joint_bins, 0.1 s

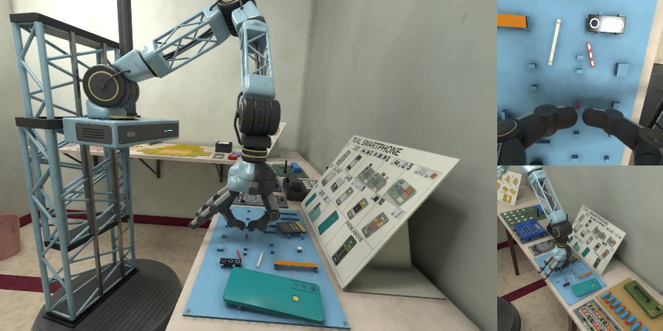R joints -21 54 -48 115 60 43 101, 609 -169 30, -4 -1 -100, -97 -23 4, 5, tips 0 -15 158, 30 125 157, 0 13 160, -30 124 157. Torso joints 531. Camera 740 -684 314, -25 94 -22, 96 27 6

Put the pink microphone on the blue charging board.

129 129 129 128 129 127 127 8 128 128 128 128 128 128 128 128 128 128 128 128 128
